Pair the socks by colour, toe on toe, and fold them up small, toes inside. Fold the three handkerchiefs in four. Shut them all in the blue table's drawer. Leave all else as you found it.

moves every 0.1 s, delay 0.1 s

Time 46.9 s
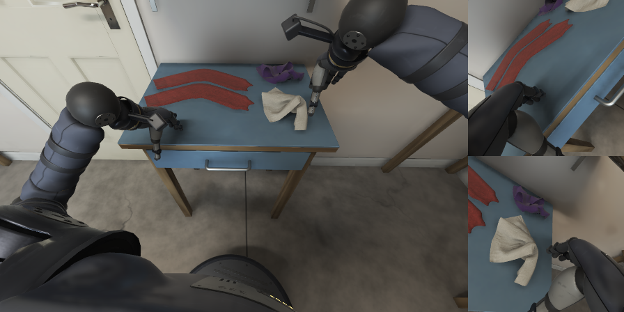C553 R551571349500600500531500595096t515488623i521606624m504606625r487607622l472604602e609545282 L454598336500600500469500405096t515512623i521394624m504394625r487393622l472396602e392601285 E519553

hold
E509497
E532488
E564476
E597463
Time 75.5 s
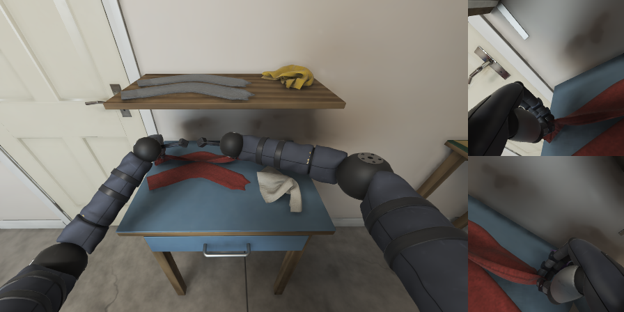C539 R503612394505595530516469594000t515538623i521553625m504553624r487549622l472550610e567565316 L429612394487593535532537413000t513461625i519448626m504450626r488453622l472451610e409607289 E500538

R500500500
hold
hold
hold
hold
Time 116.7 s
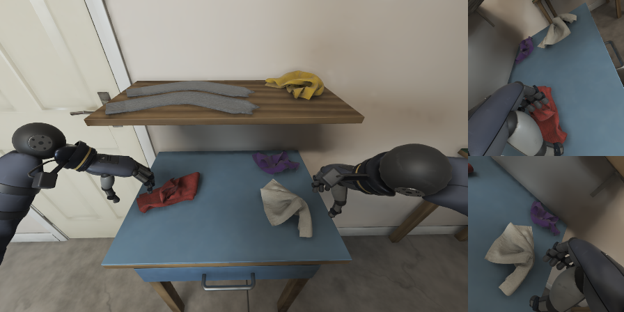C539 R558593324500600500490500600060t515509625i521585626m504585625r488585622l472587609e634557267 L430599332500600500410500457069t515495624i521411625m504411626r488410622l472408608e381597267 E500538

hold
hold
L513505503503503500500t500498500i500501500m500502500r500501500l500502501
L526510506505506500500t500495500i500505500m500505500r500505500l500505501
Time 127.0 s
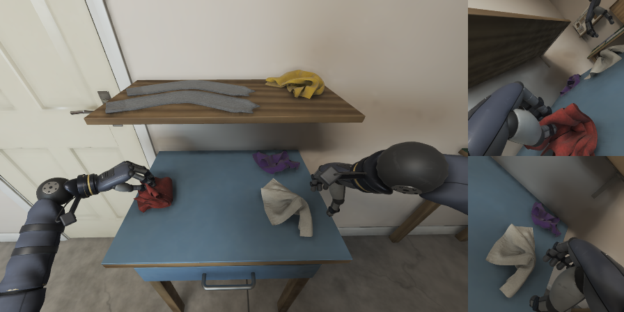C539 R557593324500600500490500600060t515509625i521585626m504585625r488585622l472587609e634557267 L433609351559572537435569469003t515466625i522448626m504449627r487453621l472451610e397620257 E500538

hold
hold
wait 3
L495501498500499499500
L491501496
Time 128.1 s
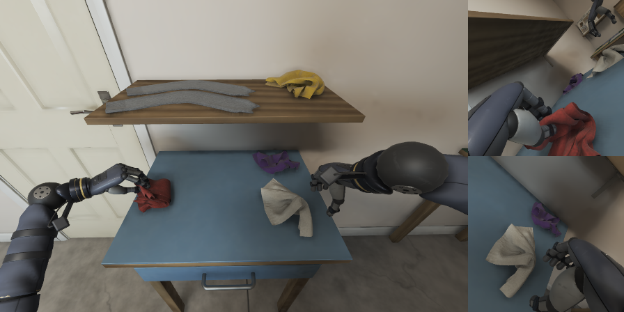C539 R557593324500600500490500600060t515509625i521585626m504585625r488585622l472587609e634557267 L428610349559570540437571467003t515466625i522448626m504449627r487453621l472451610e397621253 E500538

L489501496500498498500
L489501496
L490502496500499499500
L490503496500499500500
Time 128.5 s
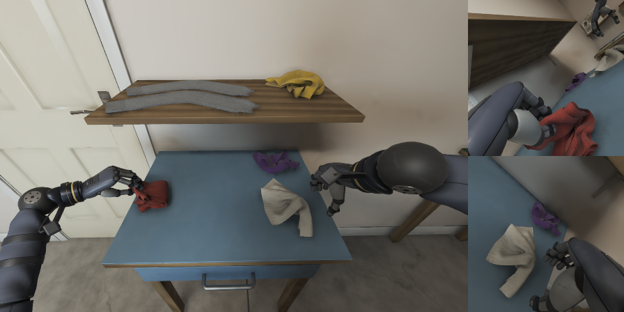C539 R557593324500600500490500600060t515509625i521585626m504585625r488585622l472587609e634557267 L423611347559569541440572466003t515466625i522448626m504449627r487453621l472451610e396621251 E500538

L490505497499499500500
L490505497
L490505497500499500500
L491504497500499500500
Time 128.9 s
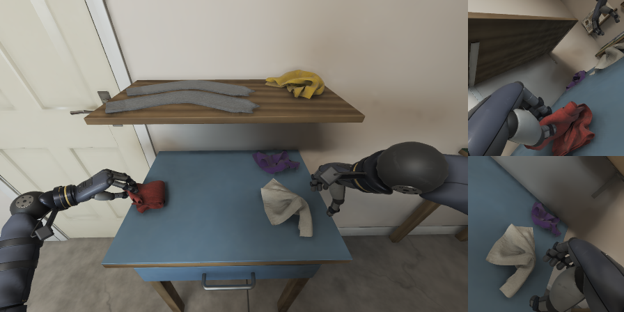C539 R557593324500600500490500600060t515509625i521585626m504585625r488585622l472587609e634557267 L419613346559569542440572465003t515466625i522448626m504449627r487453621l472451610e395621249 E500538

L494502498
hold
hold
hold
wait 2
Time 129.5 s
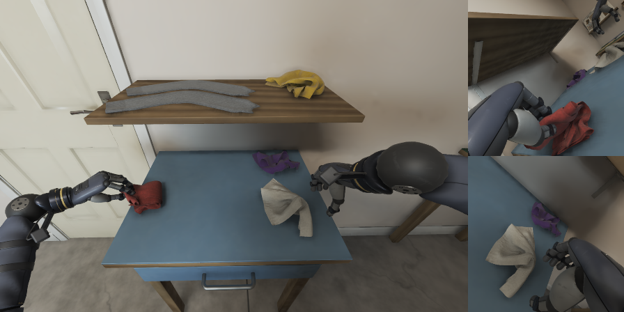C539 R557593324500600500490500600060t515509625i521585626m504585625r488585622l472587609e634557267 L417613345559569542440572464003t515466625i522448626m504449627r487453621l472451610e395621249 E500538

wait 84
L498502498
L495505496
L494506496
L495506496
L497507497
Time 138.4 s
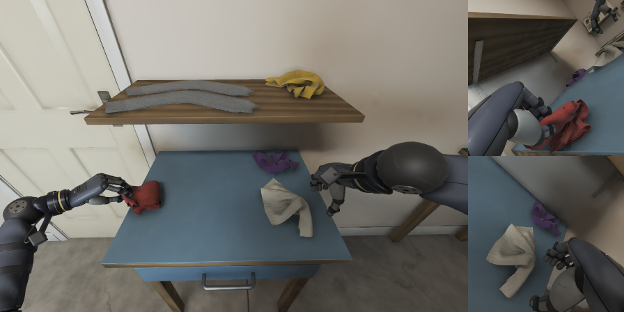C539 R557593324500600500490500600060t515509625i521585626m504585625r488585622l472587609e634557267 L416615344559569542440572464003t515466625i522448626m504449627r487453621l472451610e395621247 E500538

L499508499
L500508500
L501508500
L504505502
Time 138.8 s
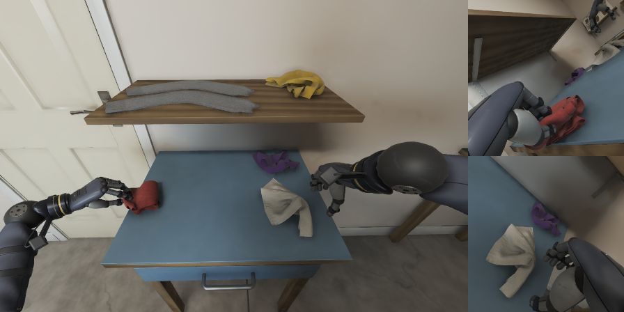C539 R557593324500600500490500600060t515509625i521585626m504585625r488585622l472587609e634557267 L415619343559569542440572464003t515466625i522448626m504449627r487453621l472451610e396622247 E500538

L507502503
L508500504
L508500504
L508500504
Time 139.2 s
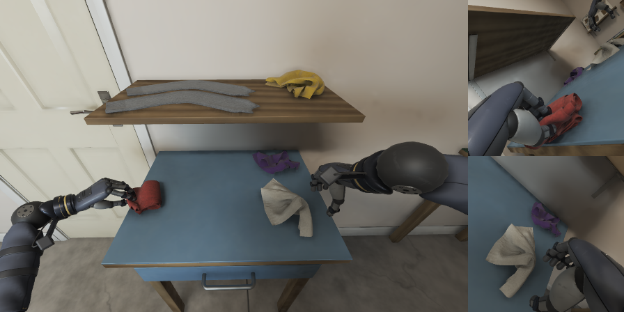C539 R557593324500600500490500600060t515509625i521585626m504585625r488585622l472587609e634557267 L418620345559569541440572465003t515466625i522448626m504449627r487453621l472451610e397623247 E500538

L508500504
L508500504
L507500504
L504500503
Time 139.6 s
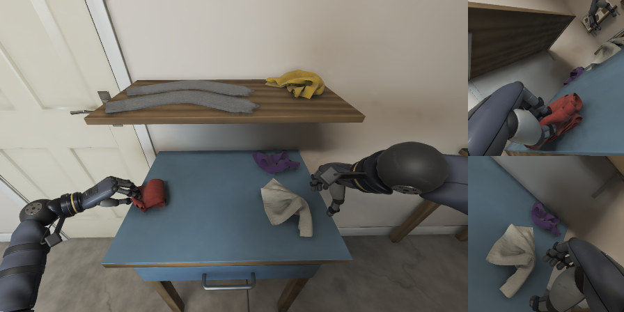C539 R557593324500600500490500600060t515509625i521585626m504585625r488585622l472587609e634557267 L422620347559569541440572465003t515466625i522448626m504449627r487453621l472451610e398624249 E500538

hold
L500500500
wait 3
L500499499i498510496
L500498499t501488496i499503498m500501497r499494501l499495500
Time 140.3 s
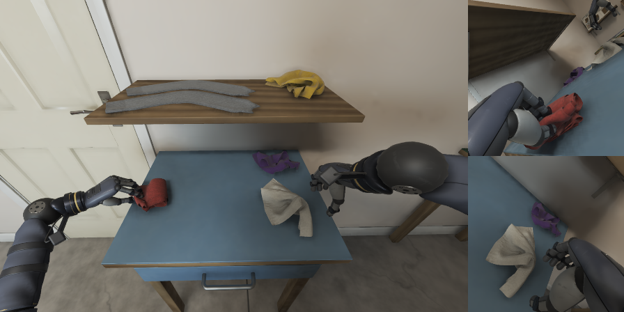C539 R557593324500600500490500600060t515509625i521585626m504585625r488585622l472587609e634557267 L422619347559569542440572464003t515466625i522448626m504449627r487453621l472451610e398624249 E500538

L499497499t500502499i500488501m499487500r499482502l498485501
L499497500t500511499i500483500m500484499r500479501l499475500
L499497500t500514500i500483499m500486499r501487499l501484500
L499497499m500489499r501491498l501492499
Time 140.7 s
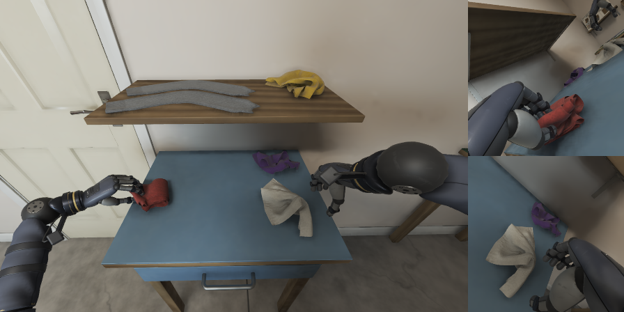C539 R557593324500600500490500600060t515509625i521585626m504585625r488585622l472587609e634557267 L422618347559569542440572464026t515474624i521432626m504434626r487433622l471430610e398623249 E500538

L499497499i500496499m500494499r500495499l501496499
L499498499t500501500
L499498499r500498500
L499498499
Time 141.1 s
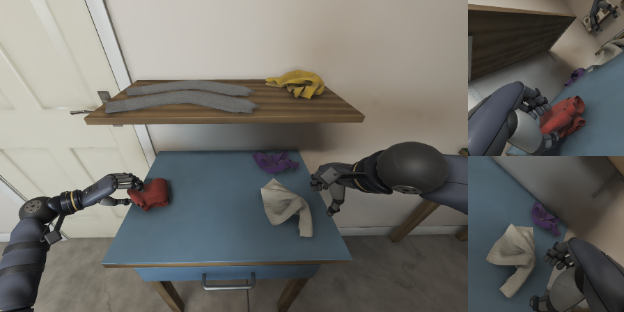C539 R557593324500600500490500600060t515509625i521585626m504585625r488585622l472587609e634557267 L421617346559569542440572465036t515479624i521428625m504428625r487428621l472426609e398623249 E500538

hold
L500499500
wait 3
L499500500
L495500497
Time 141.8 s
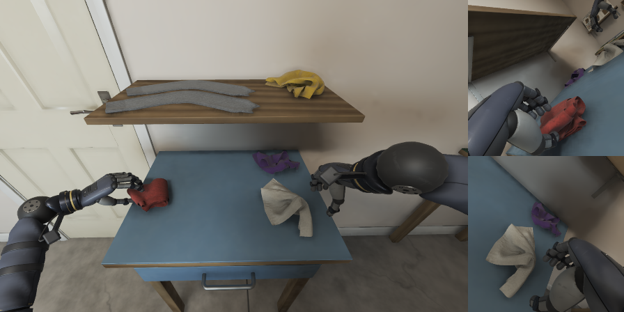C539 R557593324500600500490500600060t515509625i521585626m504585625r488585622l472587609e634557267 L421617346559569542440572464036t515479624i521428625m504428625r487428621l472426609e397623249 E500538

L491499495
L489499494
L489499493
L489499493
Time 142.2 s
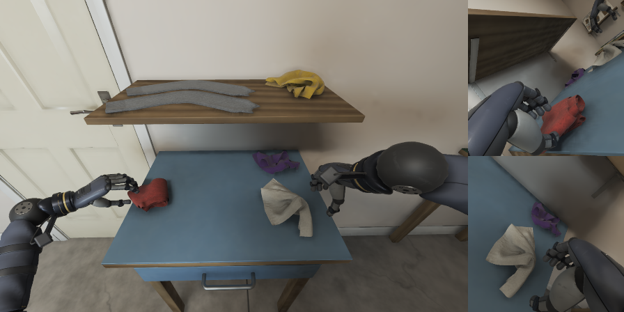C539 R557593324500600500490500600060t515509625i521585626m504585625r488585622l472587609e634557267 L417616344559569542440572464036t515478624i521428625m504428625r487428621l472426609e396622247 E500538

L489498494
L489498494
L489498494
L486496492498499502500
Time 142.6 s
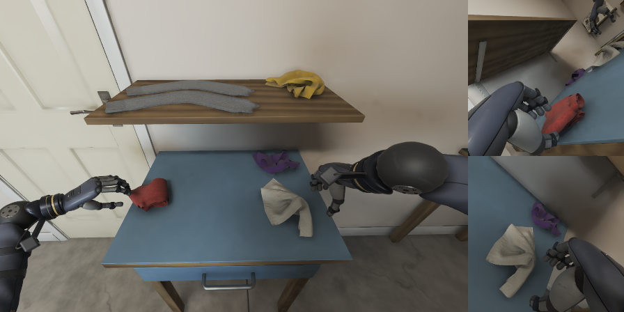C539 R557593324500600500490500600060t515509625i521585626m504585625r488585622l472587609e634557267 L412616341559569542440572465036t515478624i521428625m504428625r487428621l472426609e394621245 E500538

L484492489497498504500
L483489488497499505500
L483489488497499505500
L483490489496498505500
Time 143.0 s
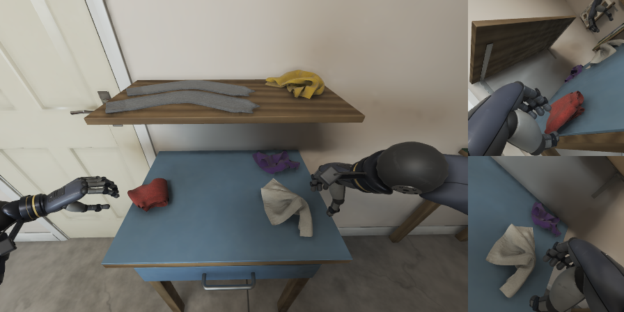C539 R557593324500600500490500600060t515509625i521585626m504585625r488585622l472587609e634557267 L404612336553575540436566460036t515478624i521428625m504428625r487428621l472426609e389617242 E500538

L484491490496498505500
L490494494
L497498498500500501500
L500500500
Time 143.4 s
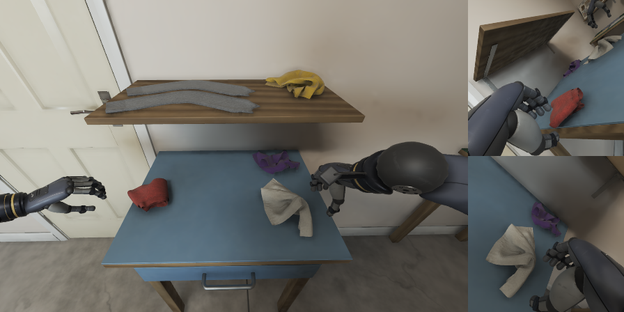C539 R557593324500600500490500600060t515509625i521585626m504585625r488585622l472587609e634557267 L400609333549579538434562457036t515478624i521428625m504428625r487428621l472426609e386614240 E500538

hold
hold
R500498500 L500498500
R500494500e500495500 L500495500e499493499
R500490500e500490500 L500490500e499488499
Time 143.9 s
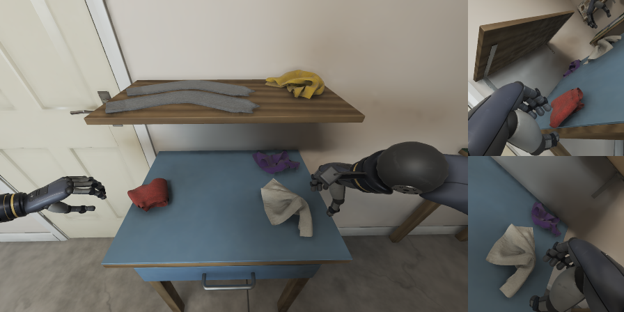C539 R557593324500600500490500600060t515509625i521585626m504585625r488585622l472587609e634557267 L400609333549579538434562457036t515478624i521428625m504428625r487428621l472426609e385614239 E500538

R500487500e500486500 L500487500e500486500
R500484499e500483500 L500484499e500484500
R500480500e500480500 L500480500e500481500
R500477500e500479500 L500477500e499479501
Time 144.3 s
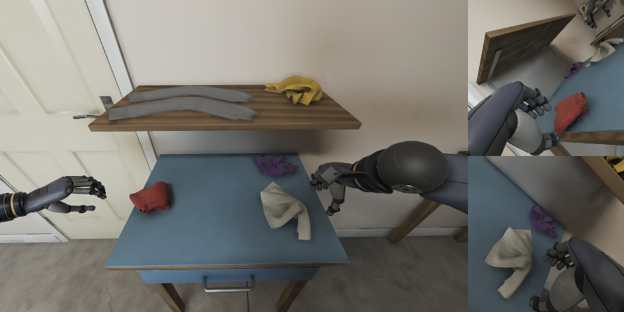C539 R557593324500600500490500600060t515509625i521585626m504585625r488585622l472587609e634555267 L400609333549579538434562457036t515478624i521428625m504428625r487428621l472426609e385613239 E500538

R500476500e500479501 L500476500e499478501
R500476500e500478501 L500475500e499478501
R500478500e500479500 L500477500e499479500
R500480500e500480500 L500480500e500480500
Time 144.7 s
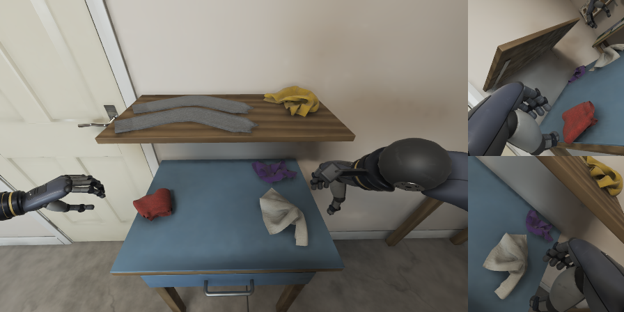C539 R557591324500600500490500600060t515509625i521585626m504585625r488585622l472587609e633555268 L400608333549579538434562457036t515478624i521428625m504428625r487428621l472426609e385612240 E500538

R500480500e500480500 L500481500e500480500
R500481500e500480500 L500481500e501480500
R500480500e500480500 L500480499e501480500
R500479500e500479500 L500479499e500479500
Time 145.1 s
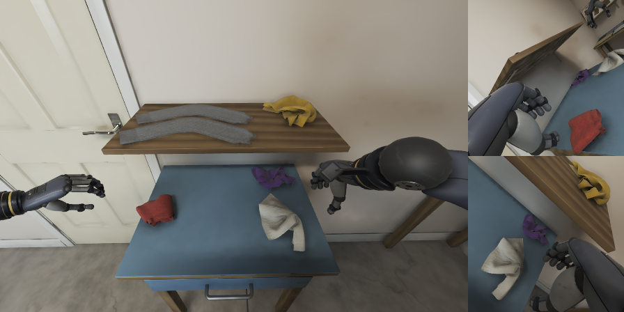C539 R557591324500600500490500600060t515509625i521585626m504585625r488585622l472587609e633555268 L400608333549579538434562457036t515478624i521428625m504428625r487428621l472426609e385612240 E500538

R500480500e500479499 L501480500e500479500
R500479500e500479500 L501479500e500479500
R501480500e500480499 L500480500e500479500
R500479500e500479500 L500479500e500479501
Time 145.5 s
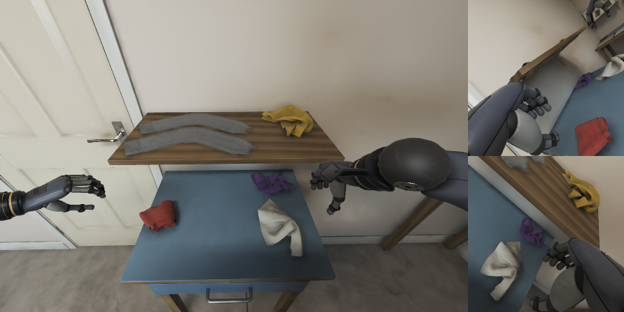C539 R557591324500600500490500600060t515509625i521585626m504585625r488585622l472587609e633556268 L400608333549579538434562457036t515478624i521428625m504428625r487428621l472426609e385613240 E500538

R500479499e500479500 L500479500e500479501
R500478499e500479500 L500478500e499479500
R500479500e500480500 L500479500e499479500
R500480500e500480500 L500480500e500480500
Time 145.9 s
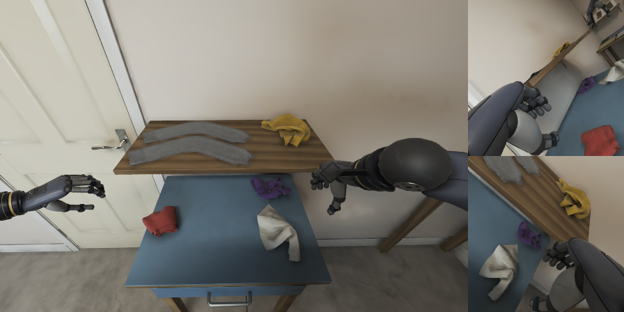C539 R557591324500600500490500600060t515509625i521585626m504585625r488585622l472587609e633555268 L400608333549579538434562457036t515478624i521428625m504428625r487428621l472426609e385612240 E500538

R500481500e500480500 L500481500e501480500
R500480500e500479500 L500480500e500479500
R500478500e500479500 L500478500e500479500
R500478500e500479500 L500478499e500479501
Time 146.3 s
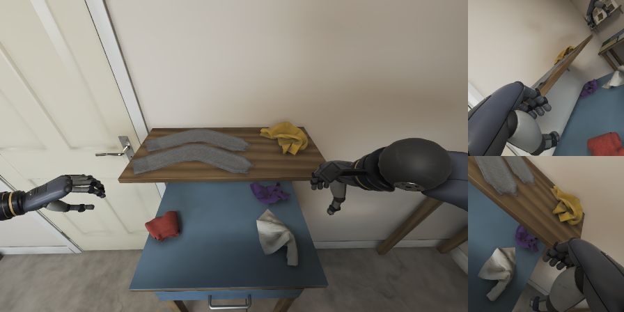C539 R557591324500600500490500600060t515509625i521585626m504585625r488585622l472587609e633555268 L400608333549579538434562457036t515478624i521428625m504428625r487428621l472426609e385612240 E500538

R500479500e500479500 L500478499e500479500
R500479500e500479500 L500480500e500479500
R500480500e500479500 L500480500e500479500
R500480500e500479500 L500479500e500479501
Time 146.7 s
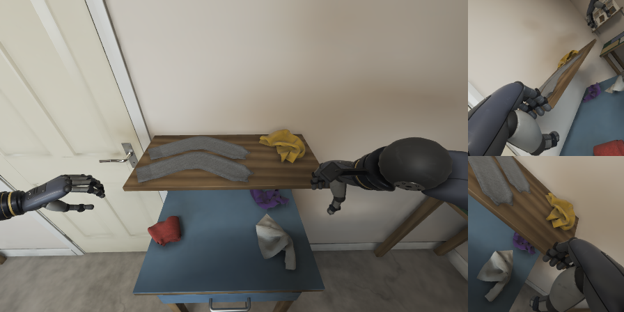C539 R557591324500600500490500600060t515509625i521585626m504585625r488585622l472587609e633556268 L400608333549579538434562457036t515478624i521428625m504428625r487428621l472426609e385613240 E500538

R500479500e500479500 L500479500e500479501
R500478500e500479500 L500479500e500479500
R500479500e500479500 L500479500e500479500
R500480500e500479499 L500480500e500479500
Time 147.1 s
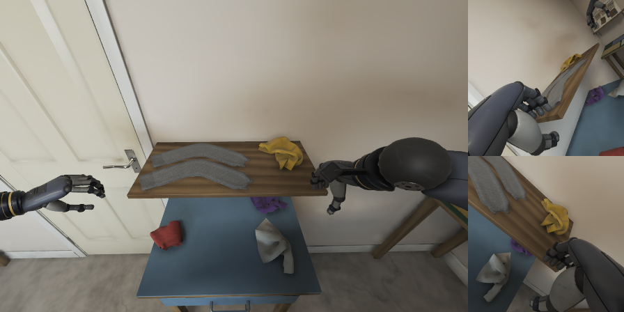C539 R557591324500600500490500600060t515509625i521585626m504585625r488585622l472587609e633555268 L400608333549579538434562457036t515478624i521428625m504428625r487428621l472426609e385612240 E500538

R500481500e500480499 L500481500e500479500
R501483499e500481499 L500483500e501480500
R501486499e501482499 L500485500e502482499
R500489500e500487500 L501489499e501487500
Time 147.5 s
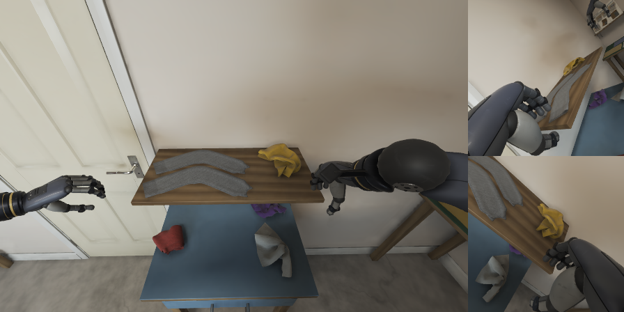C539 R557593324500600500490500600060t515509625i521585626m504585625r488585622l472587609e634557267 L400609333549578538434562457036t515478624i521428625m504428625r487428621l472426609e385614240 E500538

R500493500e500493500 L500494500e500493500
L500497500
hold
L500499500
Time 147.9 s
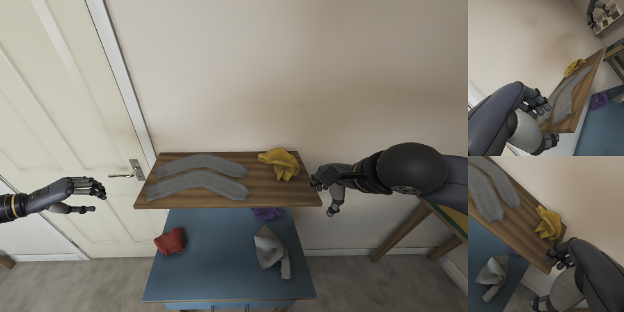C539 R557593324500600500490500600060t515509625i521585626m504585625r488585622l472587609e634557267 L400610333549579538434562457036t515478624i521428625m504428625r487428621l472426609e385614239 E500538

hold
hold
R488505511500501500500t500502500i500499500m500499500r500498500l500498500 L507500508496493502500t500508500i500492500m500492500r500492500l500491500
R476510524501503500500t501507500i500497500m500498500 L513500518493486504500
R471513530501504500500t500502500i500499500m500499500 L515500522492483504500r500493500
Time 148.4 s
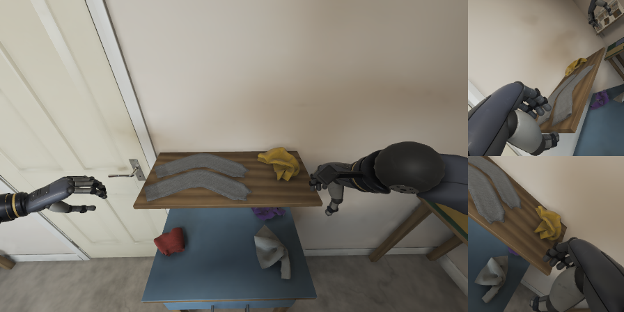C538 R554595328500600500491500600059t515510625i521584626m504584625r488584622l472586609e629558276 L401610336544581538436559450043t515482625i521424625m504424625r487424621l472421609e385614240 E500538

R471513530501504500500t500506500i500497500m500498500 L515500523492483504500
R472512528501504500500t500498500i500499500m500499500 L516500522493483504500
R473511527501503500500 L516499520493483505500
R473511527501503500500 L516499519492483505500
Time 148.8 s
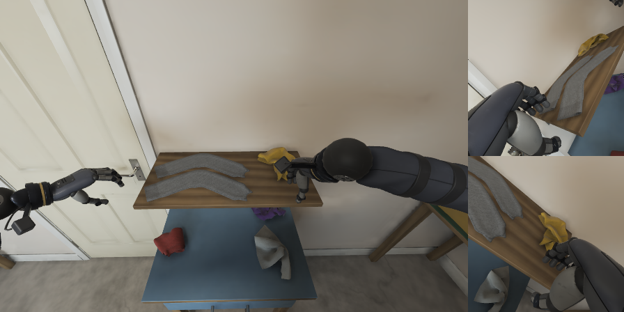C539 R540601341500600501498499600054t515513625i521582626m504583625r488583622l472585609e618561291 L408611346527589537450546426051t515486624i521420625m504420625r487419621l472417609e383611240 E500538

R473512527502504500500 L516499521492483504500
R472513528502504500500 L516500522492483504500
R472513528501504500500 L515500523492483504500e507500530
R472512528501504500500 L515500522493483504500
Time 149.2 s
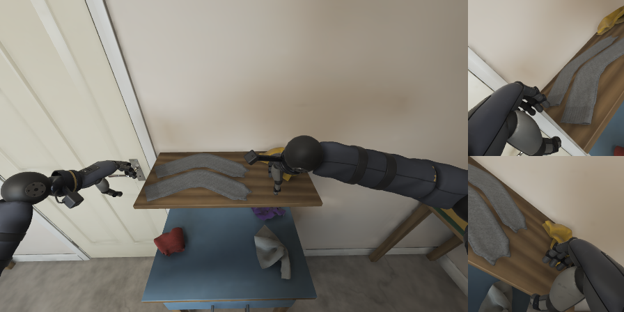C539 R529606352500600502503498600055t515512625i521582626m504583625r488583622l472585609e604564302 L414611354514594531466534412051t515486624i521420625m504420625r487419621l472417609e383608251 E500538

R474511527501503500500 L516500522493483504500
R478511525501503501500 L514503522493484503500
R482511524 L512508523494485501500
R484512524501502500500 L511511524495485500500
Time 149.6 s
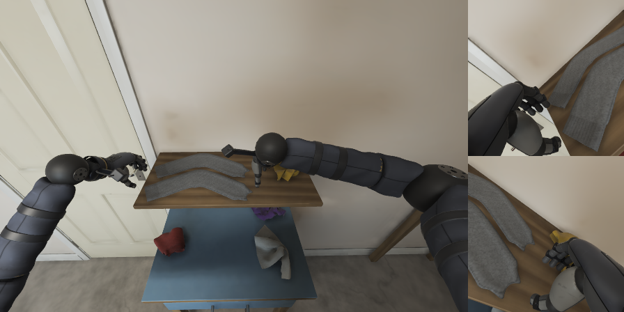C539 R519611364500600503508497600055t515512625i521582626m504583625r488583622l472585609e592567309 L420612364503597523487523403051t515486624i521420625m504420625r487419621l472417609e391610266 E500538

R484512524502502500500 L511510524495485499500
R484511523502502500500 L511510524495485499500
R484511523501503500500 L511510524495486500500
R484511524501503500500 L511510524495486500500
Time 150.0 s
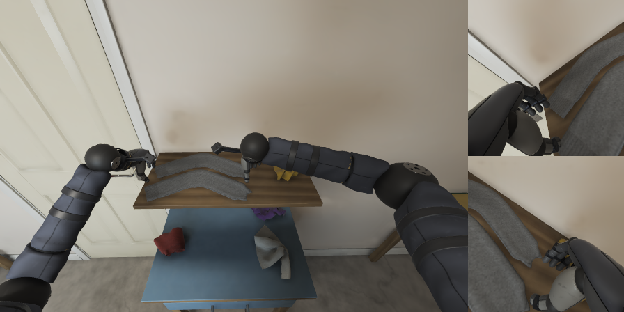C539 R511616374501600504511496599055t515512625i521582626m504583625r488583622l472585609e581569312 L424617374500599515510515402051t515486624i521420625m504420625r487419621l472417609e401611278 E500538

R484512524501502500500 L511510524495485500500
R484512523501502500500 L511511524495485500500
R485511521501502500500 L510510522495487500500
R491506513 L506506513497492500500
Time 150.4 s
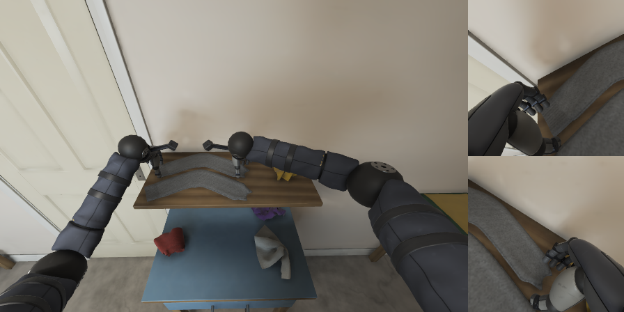C539 R504621384501600505515495599055t515512625i521582626m504583625r488583622l472585609e568571315 L429622384498600507531507405051t515486624i521420625m504420625r487419621l472417609e413608290 E500538

R497501504 L502501504
hold
hold
hold
